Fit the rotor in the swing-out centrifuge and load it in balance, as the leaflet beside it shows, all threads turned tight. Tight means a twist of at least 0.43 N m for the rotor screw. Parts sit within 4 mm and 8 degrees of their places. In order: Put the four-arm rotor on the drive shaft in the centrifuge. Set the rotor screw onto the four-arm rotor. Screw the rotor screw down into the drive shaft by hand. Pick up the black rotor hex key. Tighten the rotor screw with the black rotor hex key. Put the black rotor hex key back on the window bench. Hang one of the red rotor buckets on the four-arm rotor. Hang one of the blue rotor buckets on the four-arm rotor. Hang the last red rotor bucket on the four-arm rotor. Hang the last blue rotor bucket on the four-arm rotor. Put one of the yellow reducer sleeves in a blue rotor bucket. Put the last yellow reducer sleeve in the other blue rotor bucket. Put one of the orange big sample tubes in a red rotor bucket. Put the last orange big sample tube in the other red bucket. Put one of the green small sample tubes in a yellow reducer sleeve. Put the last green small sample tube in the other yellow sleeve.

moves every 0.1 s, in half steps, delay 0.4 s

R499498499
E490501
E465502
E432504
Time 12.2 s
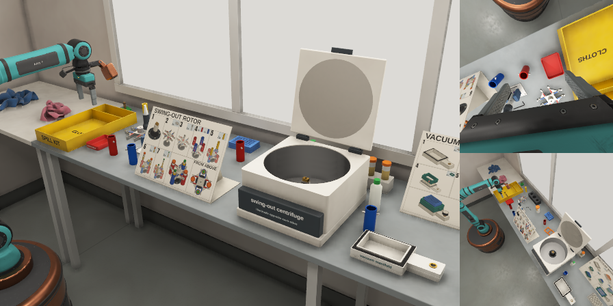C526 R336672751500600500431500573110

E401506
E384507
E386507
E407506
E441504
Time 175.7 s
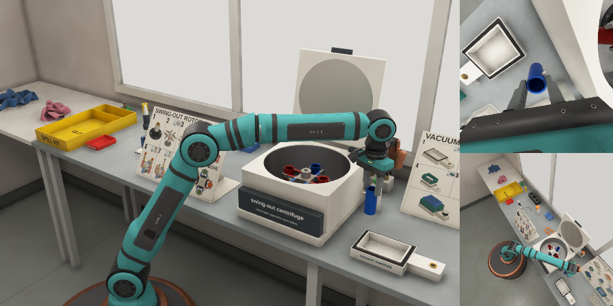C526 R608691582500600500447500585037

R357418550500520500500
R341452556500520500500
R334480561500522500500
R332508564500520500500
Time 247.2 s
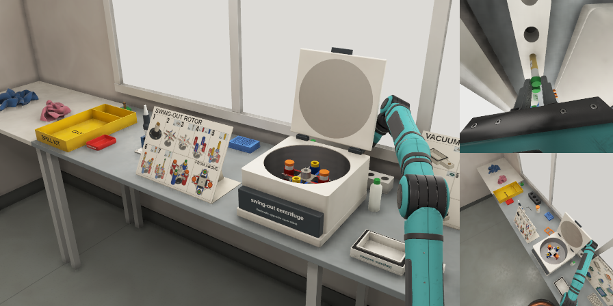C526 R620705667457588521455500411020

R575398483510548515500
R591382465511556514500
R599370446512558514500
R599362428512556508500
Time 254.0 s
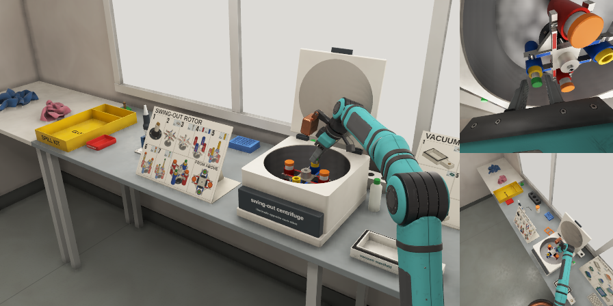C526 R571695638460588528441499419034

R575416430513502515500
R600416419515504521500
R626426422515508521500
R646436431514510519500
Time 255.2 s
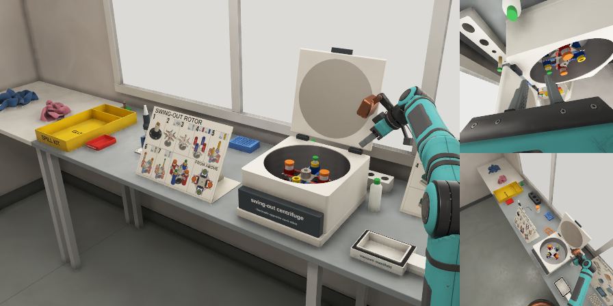C526 R613671618450575544433500425034

R571518611491524492500
R534526627492520491500
R493534640
R456540645496504495500
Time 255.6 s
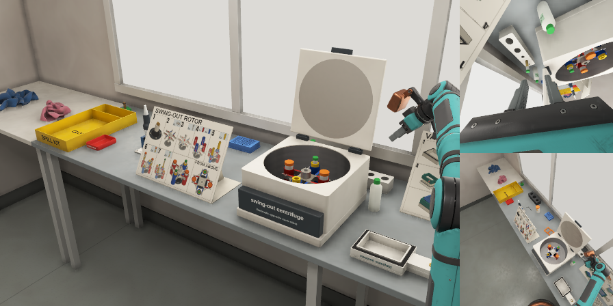C526 R641669626459578548423499436034

R420546642501486498500
R394550631503468502500
R375554606508448506500
R369558579510434510500
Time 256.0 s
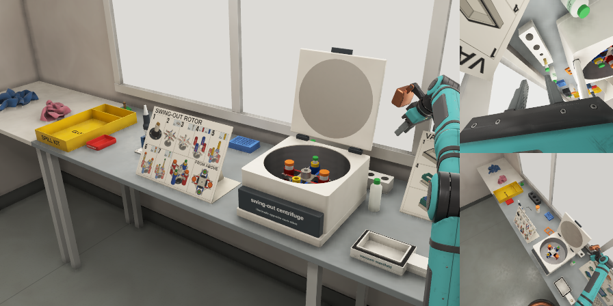C526 R647672643467581548417499444034

R383564548511432512500
R402568527510438513500
R433566512507456509500
R457558504504474507500
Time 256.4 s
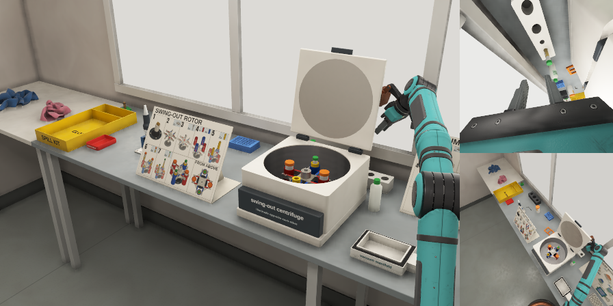C526 R634680664461581544425500434034

R477538499
hold
R496506497501498502500
hold
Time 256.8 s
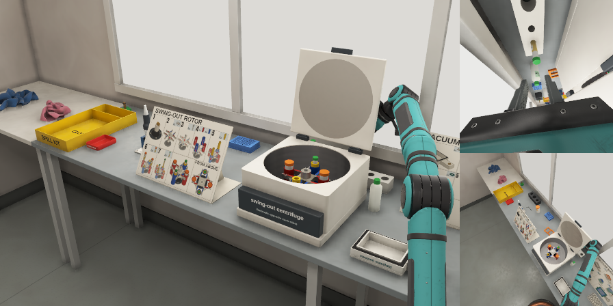C526 R617691671444577532451500413034

hold
hold
hold
hold
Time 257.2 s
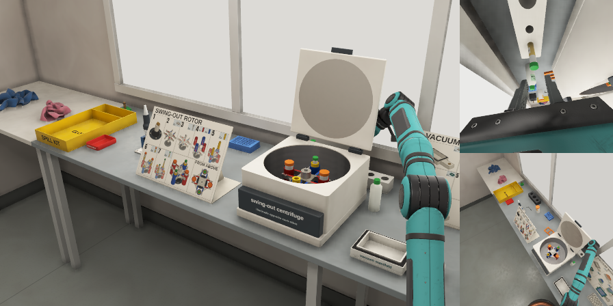C526 R614696671441576529455500410034

R501512497
R503528496
R499540498
R492544502
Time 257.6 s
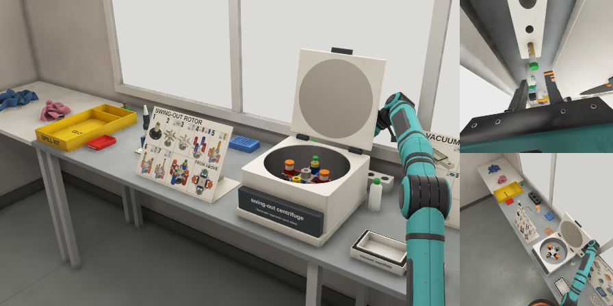C526 R614696671441575529456500410034

R485538505
R482532504
R487520504
hold
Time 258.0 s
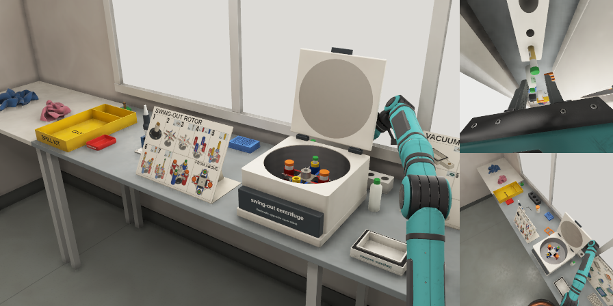C526 R615700671441575529456500410034

hold
hold
hold
R501496497500500500483
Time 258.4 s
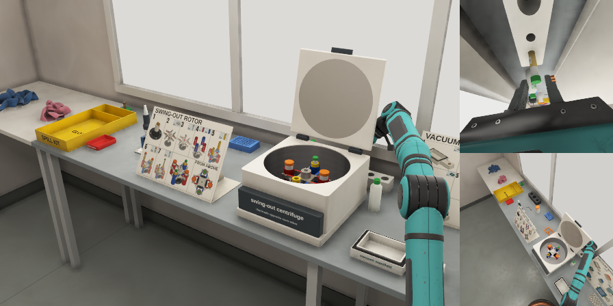C526 R612706672441575529456500410034

hold
hold
hold
R498496496
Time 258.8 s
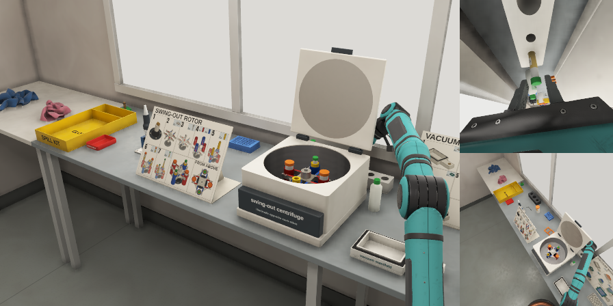C526 R612707673441575529456500410034

R498496496500500500496
hold
hold
hold
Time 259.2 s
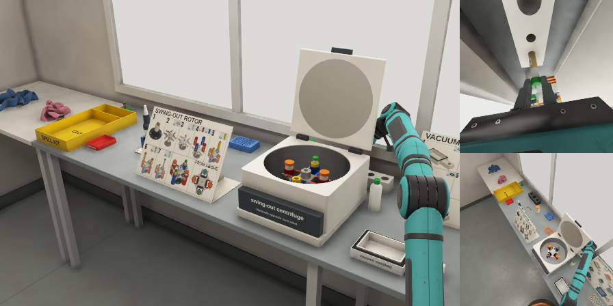C526 R612707673441575529456500410020

R501474497
R501450497
R501418497
R504398496502502499500
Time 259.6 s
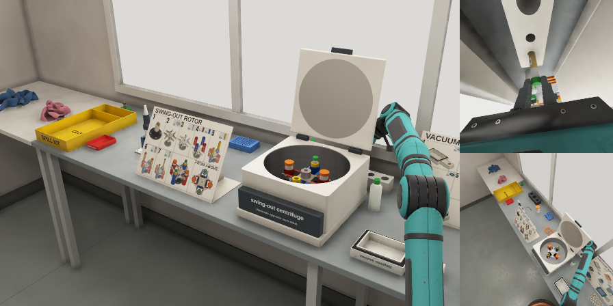C526 R612707672441575529456500410020

R521388492501510502500
R543384487502518504500
R575382475504532507500
R601382460507544508500
